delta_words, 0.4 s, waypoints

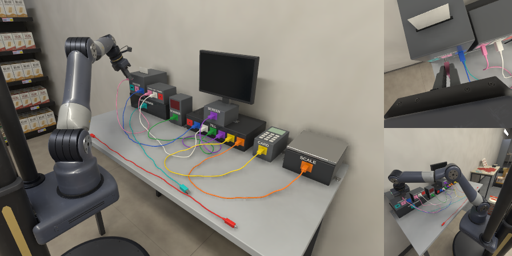R -364 336 1363, 31 89 34, 74 0 -67, 11. Base. Camera 551, 0 44 90, 100 0 0

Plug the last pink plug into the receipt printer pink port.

R right 1 up 2 away 5 tipaway 0 close 11 B500500500
